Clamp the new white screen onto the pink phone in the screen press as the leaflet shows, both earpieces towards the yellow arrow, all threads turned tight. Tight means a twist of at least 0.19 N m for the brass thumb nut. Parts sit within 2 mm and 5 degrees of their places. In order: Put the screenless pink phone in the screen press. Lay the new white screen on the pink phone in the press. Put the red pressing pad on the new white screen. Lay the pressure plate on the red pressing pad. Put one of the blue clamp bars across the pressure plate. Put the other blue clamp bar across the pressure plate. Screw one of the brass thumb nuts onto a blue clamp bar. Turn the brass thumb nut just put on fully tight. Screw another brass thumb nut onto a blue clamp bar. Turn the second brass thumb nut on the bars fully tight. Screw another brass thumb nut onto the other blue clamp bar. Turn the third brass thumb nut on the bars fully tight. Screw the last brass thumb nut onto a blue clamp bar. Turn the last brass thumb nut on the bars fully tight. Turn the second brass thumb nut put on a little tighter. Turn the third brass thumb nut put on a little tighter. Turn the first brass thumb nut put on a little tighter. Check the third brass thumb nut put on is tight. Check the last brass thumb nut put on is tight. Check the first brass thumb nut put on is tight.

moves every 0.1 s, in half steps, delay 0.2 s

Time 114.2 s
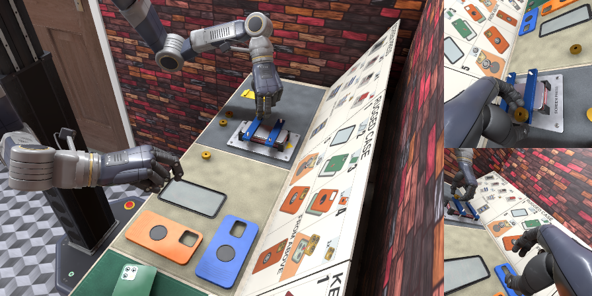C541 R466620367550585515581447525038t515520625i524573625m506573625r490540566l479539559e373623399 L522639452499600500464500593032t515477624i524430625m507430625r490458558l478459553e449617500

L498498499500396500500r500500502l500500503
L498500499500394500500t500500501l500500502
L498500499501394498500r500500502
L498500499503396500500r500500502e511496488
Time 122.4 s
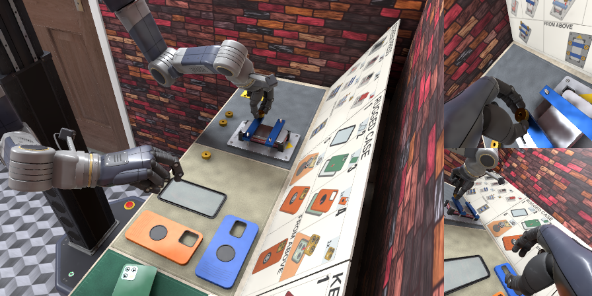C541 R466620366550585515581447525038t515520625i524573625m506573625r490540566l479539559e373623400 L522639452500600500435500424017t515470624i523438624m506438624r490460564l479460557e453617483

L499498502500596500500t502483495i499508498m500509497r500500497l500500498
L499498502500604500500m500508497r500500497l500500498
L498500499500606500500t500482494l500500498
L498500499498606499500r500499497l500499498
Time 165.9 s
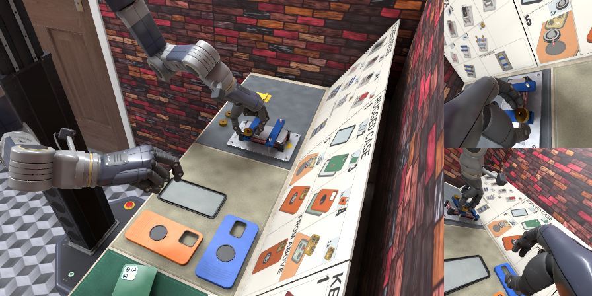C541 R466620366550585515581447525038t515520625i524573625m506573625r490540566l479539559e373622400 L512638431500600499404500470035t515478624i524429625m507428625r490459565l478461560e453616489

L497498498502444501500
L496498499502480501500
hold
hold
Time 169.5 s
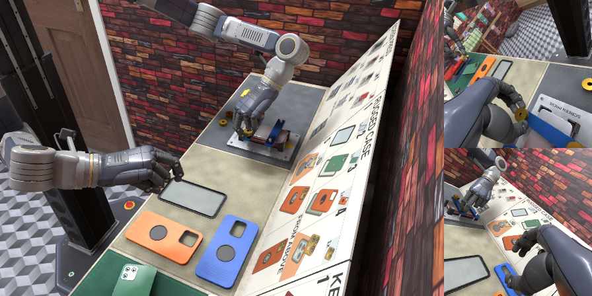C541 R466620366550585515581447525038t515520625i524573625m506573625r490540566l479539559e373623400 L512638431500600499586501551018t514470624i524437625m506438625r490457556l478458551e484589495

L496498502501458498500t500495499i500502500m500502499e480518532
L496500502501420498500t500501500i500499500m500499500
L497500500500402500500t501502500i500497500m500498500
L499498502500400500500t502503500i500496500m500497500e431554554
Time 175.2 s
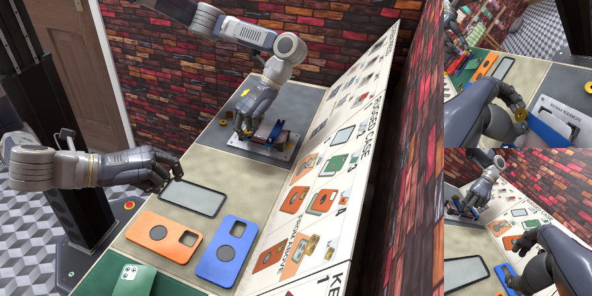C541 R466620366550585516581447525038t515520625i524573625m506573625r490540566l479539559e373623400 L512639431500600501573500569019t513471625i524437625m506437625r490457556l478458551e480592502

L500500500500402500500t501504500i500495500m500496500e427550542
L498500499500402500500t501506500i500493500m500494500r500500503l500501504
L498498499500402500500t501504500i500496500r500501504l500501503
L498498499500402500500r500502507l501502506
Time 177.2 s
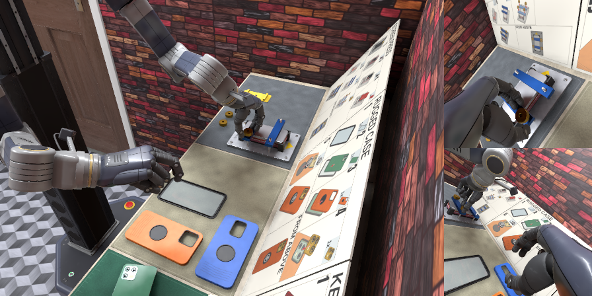C541 R466620366550585515581447525038t515520625i524573625m506573625r490540566l479539559e373622400 L512638431501600500426500433034t515478625i524429625m507428626r490460566l479461560e461612480

Lt500494500
Lt500495500i500505500m500506500
Lt500499500i500505500m500505500
Lt500497499i500501500m500502499
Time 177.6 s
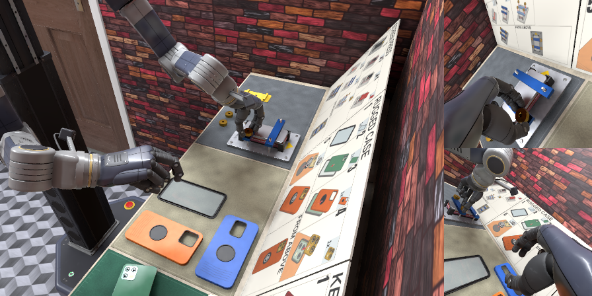C541 R466620366550585515581447525038t515520625i524573625m506573625r490540566l479539559e373622400 L512638431500600500426500433024t515473625i524434625m507434626r490460566l478461560e461612480

Lt501488497i499503499m499504498r500499498l501499498
Lt502480493i499506497m499507496r500500497
L499498502500506500500t502478493i499508497m499508496l501500497
L500498503500540500500t502479493i499509497m500508496r500500497l501500497
L500498503500578500500t502478492i498510497m500509496r500500497
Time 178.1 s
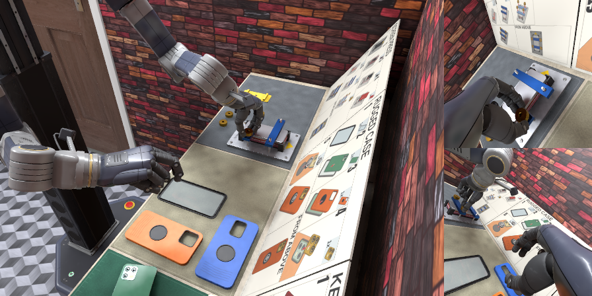C541 R466620366550585515581447525038t515520625i524573625m506573625r490540566l479539559e373622400 L512639430500600500425500433018t515470624i524437625m506437625r490460564l479460558e461612481

L500498503500594500500l501500498
L500498503500598500500r500500497l500500498e447518565
L499498502498600499500t501478492l500500498
L500498500498600499500r500499497l500500498e462506554
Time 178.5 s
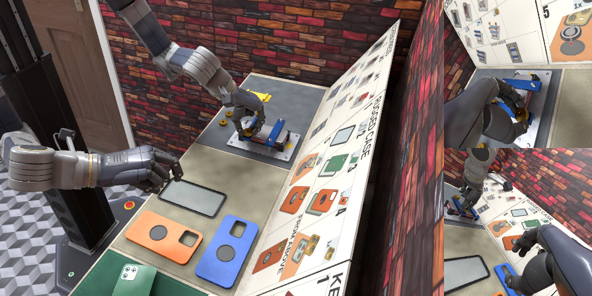C541 R466620366550585516581447525038t515520625i524573625m506573625r490540566l479539559e373622400 L512639431499600500403499475017t516470624i523437625m506438624r490460561l479461555e454616490

L500498500498598499500
L500498500498598499500t500479493m500508497r500499498l500499498
L500498500498598499500
L497498500498600499500e557456552
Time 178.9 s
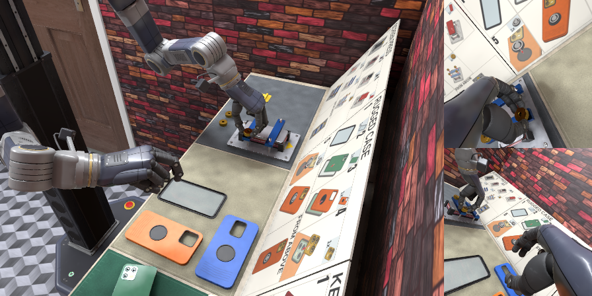C541 R466620366550585515581447525038t515520625i524573625m506573625r490540566l479539559e373623400 L512639431499600501416499555017t516469624i523436625m506437624r490459558l479461553e447616504

L497498500498600499500t500480493i499509497r500499499l500499499
L497498500499598502500t501481493m500508497
L498498499499598502500t501482494l500499499
L498498499499598502500r499499499
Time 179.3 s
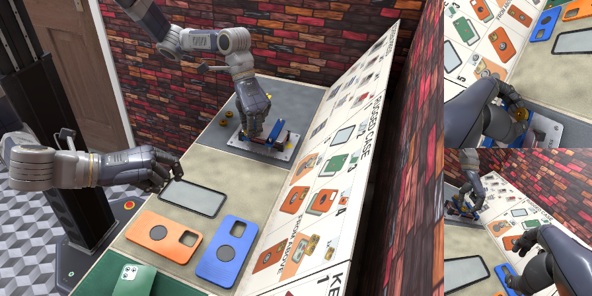C541 R466620366550585515581447525038t515520625i524573625m506573625r490540566l479539559e373623399 L512639431500600501475499597017t515469624i524436625m506437625r490459557l478459551e461606512

L497498500500598500500
L497498500500598500500
L497498500500598500500
L497498500500592500500e557444435
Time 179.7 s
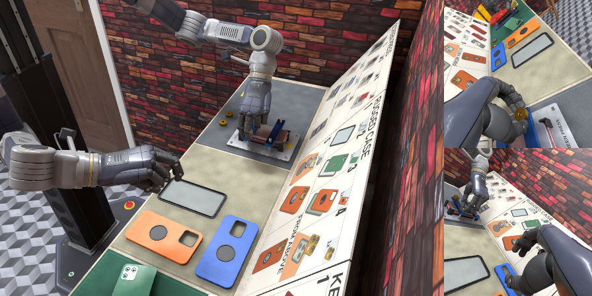C541 R466620366550585515581447525038t515520625i524573625m506573625r490540566l479539559e373623400 L512639431500600501547499588017t514469624i524437625m506437625r490458556l478458551e477594505

L496496499500558500500
hold
hold
hold
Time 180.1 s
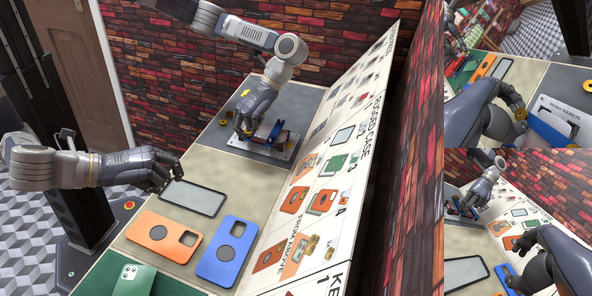C541 R466620366550585515581447525038t515520625i524573625m506573625r490540566l479539559e373623400 L512639431500600501586500552018t514470624i524437625m506437625r490458556l478458551e485587496

L497498500500458500500t501490497i499504499m500504498
L497498500500418500500t501500500i500499500m500501500
L496498502498402499500t501502500i500498500m500499500e437552569
L497498500498400499500t501502500i500497500m500497500
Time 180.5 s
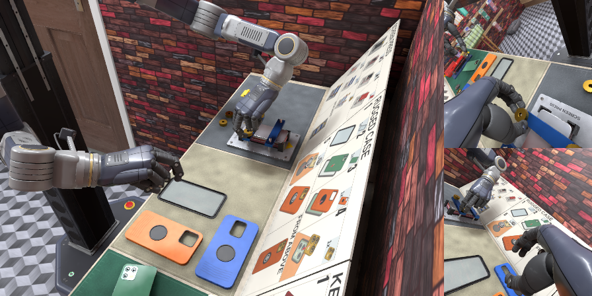C541 R466620366550585516581447525038t515520625i524573625m506573625r490540566l479539559e373623400 L512639431500600501573500568018t513470624i524437625m506436625r490458556l478458551e480592502

L500500500500400500500t501503500i500496500m500496500
L500500500500400500500t500506500i500494500m500495500r500501502l500501501
L498498499500402497500t501505500m500495500r501503503l501503503
L498496499500402497500i500497501r500502506l501502505
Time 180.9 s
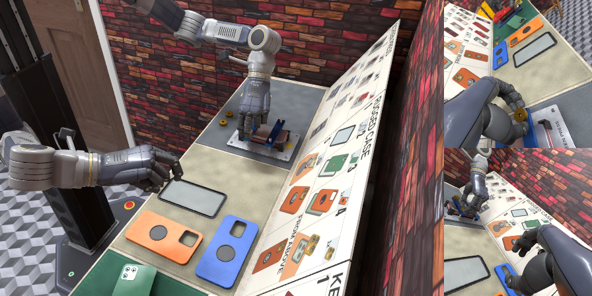C541 R466620367550585515581447525038t515520625i524573625m506573625r490540566l479539559e373622400 L512639431499600501508499600025t514473624i524433625m506433625r490458556l478458551e464603512

L498496499500402500500r500501504
L498498499500402500500r500500503e449540464
L498500499501402498500r500500502l500499503
L498500499501402498500r500500502
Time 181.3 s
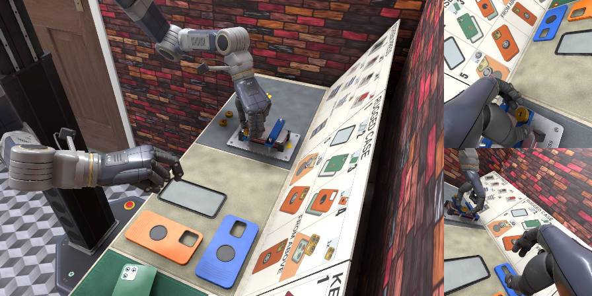C541 R466620367550585515581447525038t515520625i524573625m506573625r490540566l479539559e373622400 L512639431499600500438500579034t515477624i524429626m506428625r490460561l479461555e450614508

L497500500502402501500i500499500r500500502l500500503e505512447
L497500500502402501500r500500502
L499500502503402500500r500500502
L499500502503402500500r500500502e560482439
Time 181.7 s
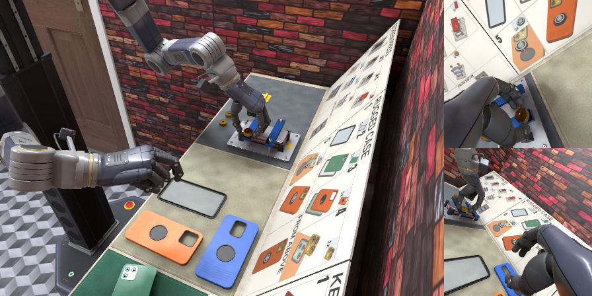C541 R466620366550585515581447525038t515520625i524573625m506573625r490540566l479539559e373622400 L512638431499600499401499516034t515478624i524429626m506428625r490460564l478460558e449617496

L499500502503402500500
L498498499502408501500
L497498498502444501500
L496498499502480501500
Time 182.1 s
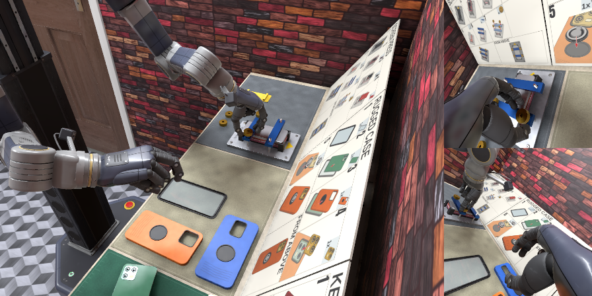C541 R466620366550585515581447525038t515520625i524573625m506573625r490540566l479539559e373623400 L512639431500600499416500446034t515478624i524428626m506428625r490460566l478461559e460613482

hold
hold
hold
hold
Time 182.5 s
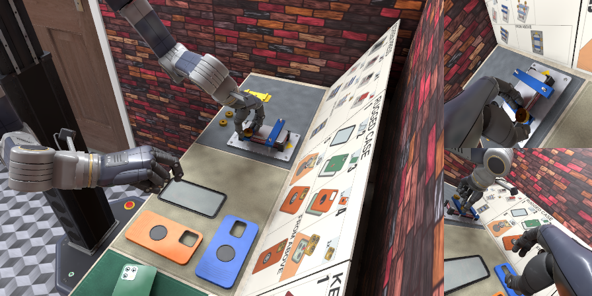C541 R466620366550585515581447525038t515520625i524573625m506573625r490540566l479539559e373623400 L512638431500600500426500432034t515478624i524428626m506428625r490460566l478461559e461612480

Lt500493500i500506500m500508500
Lt500490500m500510500
Lt500494500i500506500m500505500
Lt500502500i500506500m500504500
Lt500495499i500503499m500502499
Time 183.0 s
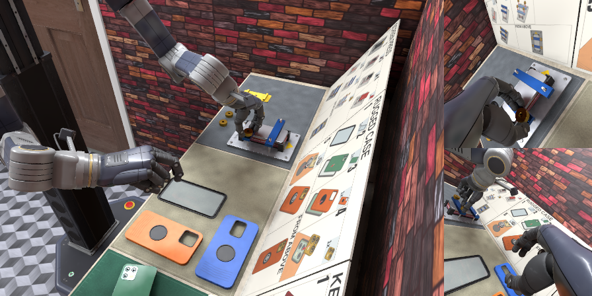C541 R466620366550585515581447525038t515520625i524573625m506573625r490540566l479539559e373623400 L512639431499600500426500433023t515472624i524433626m506436625r490460566l478461559e461612480

Lt501483495i499508497m499508497r500499498l501500498
Lt503472490i498512495m499512494r500500497
Lt503472490i498512496m499512495l501500497
L500498503500522500500i498513496m500512495r500500497
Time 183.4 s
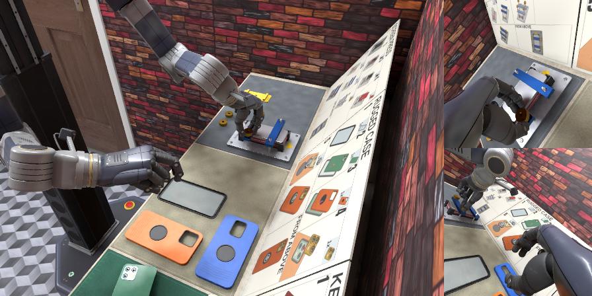C541 R466620366550585515581447525038t515520625i524573625m506573625r490540566l479539559e373623400 L512639431499600500426500433019t515471624i524437625m506438625r490460565l479461558e461612480

L500498503498562499500r500500497l500500498e476514552
L500498503498588499500t502475491i498512496m500510496l500500498
L499498502500598500500t502477492i498510497r500500497l500499498
L499498502500598500500t501479493i498509497m500508497l500499498e446516563
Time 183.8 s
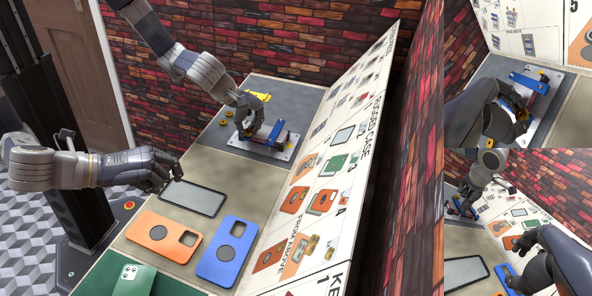C541 R466620366550585516581447525038t515520625i524573625m506573625r490540566l479539559e373623400 L512639431499600500409499458017t515470624i524438625m506439624r490460561l479460555e456615489

L500498500498598499500t501481493i499509497m500507497r500499497l500499498
L498498499498598499500t500482494i499508497l500499498e472498554
L497498500498600499500t500483495r500499498l500499498
L497498500498600499500i498507498m500507497
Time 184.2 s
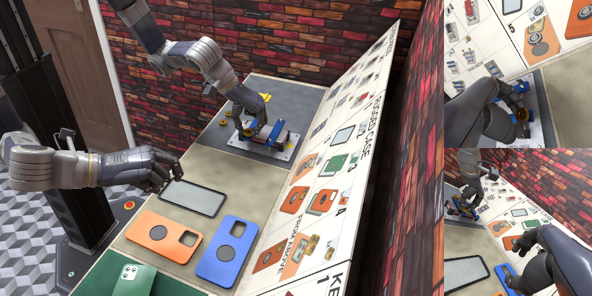C541 R466620366550585516581447525038t515520625i524573625m506573625r490540566l479539559e373622400 L512639431499600501404499530018t515470624i524437625m506438625r490460558l479459553e447617501

L497498500498598499500i498508498r500499499
L497500500499598502500m500508497
L497500500499598502500
L497498500499598502500r499499499
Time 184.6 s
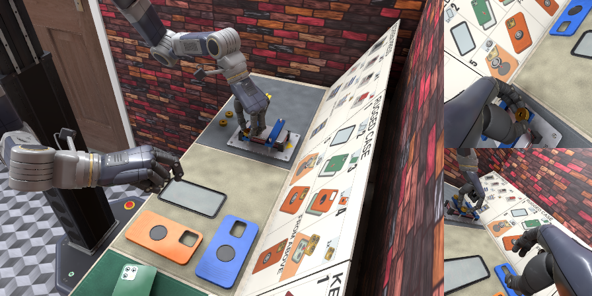C541 R466620366550585515581447525038t515520625i524573625m506573625r490540566l479539559e373622400 L512639431500600501450499587018t515470624i523436625m507437625r490459557l478458551e455609511

L497498500499598502500
L497498500499598502500e580444473
L496498499500598500500
L496498499500598500500
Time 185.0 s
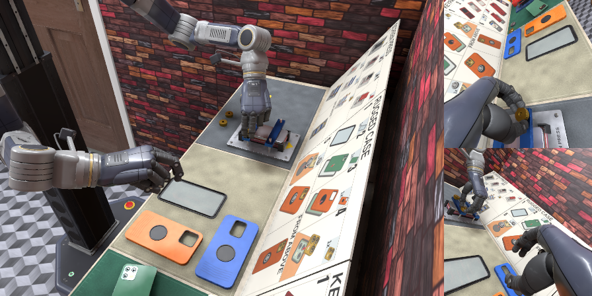C541 R466620366550585515581447525038t515520625i524573625m506573625r490540566l479539559e373622400 L512639431500600500521500598018t515470624i523436625m507437625r490458556l478458551e472598510

L497498500500600500500
L497498500500576500500t502485495m499508497r500499500e547454440
L497498500500536500500
L496498502
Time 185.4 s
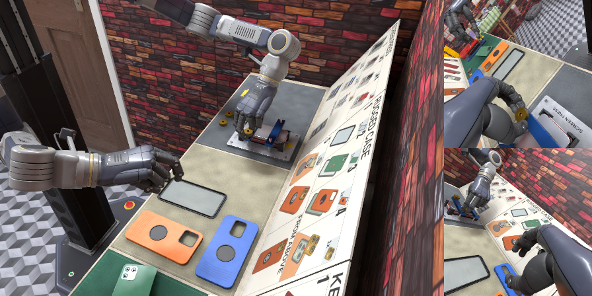C541 R466620366550585515581447525038t515520625i524573625m506573625r490540566l479539559e373622400 L512639431500600500581500559018t514470624i523437625m507437625r490458556l478458551e485587497

hold
Lt502483495
L497498500500478500500t501491498i500504499m500504499
L497498500500438500500t501500500i501500500m500501500
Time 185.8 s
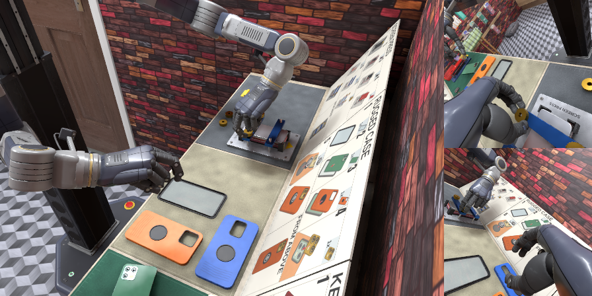C541 R466620366550585515581447525038t515520625i524573625m506573625r490540566l479539559e373622400 L512639431500600500586500552018t514470624i523437625m506438625r490457556l478458551e485586496

L496498502500410500500t500502500i500498500m500498500e448548564
L499498502500402500500t501503500i499497500m500497500
L499500502500402500500t501503500i499496500m500496500
L500500500500402500500t501505500i500493500m500494500r500501502l500501501e428548540
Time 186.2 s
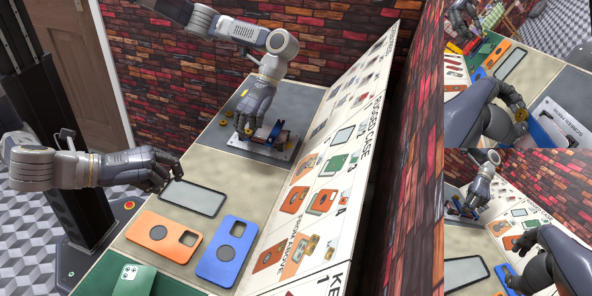C541 R466620366550585515581447525038t515520625i524573625m506573625r490540566l479539559e373622400 L512639431500600500552500586022t514472624i524436625m506435626r490457556l478458551e475595508

L498498499500402500500m500494499r500500504l500501504
L497496498500402500500m500496500r500501504l500501503
L497498498500402500500i500499500r500503504l501501505
L498498499501402498500m501500500r500502504l501501504
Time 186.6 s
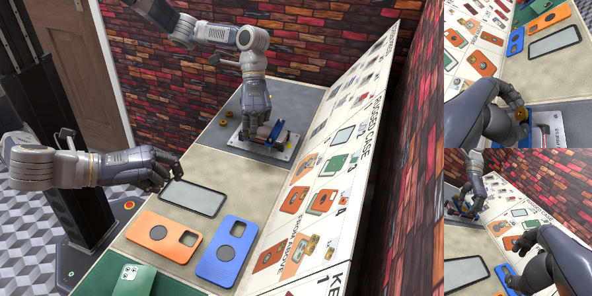C541 R466620367550585515581447525038t515520625i524573625m506573625r490540566l479539559e373622400 L512639431499600500480500598033t515477624i524429625m506429625r490458559l478459554e459606514

L500498500501402498500r500501505l501501504
L498500499500402500500
L497502500502402501500r500500502e490522444
L497502500503402500500r500500501l500500501
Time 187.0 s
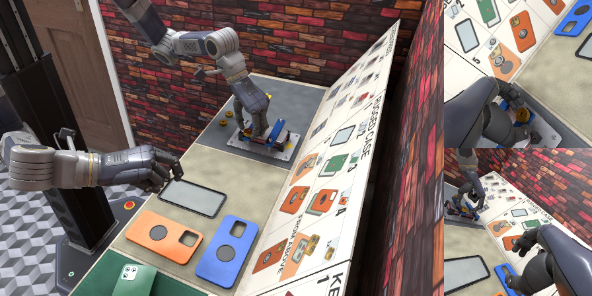C541 R466620366550585515581447525038t515520625i524573625m506573625r490540566l479539559e373622400 L512638431500600499419500559034t515478624i523429625m507428625r490460564l479461558e448616504

L499500502503402500500e539496444
L497502500502402501500
L497500500502402501500
L497500500503402500500e557474425
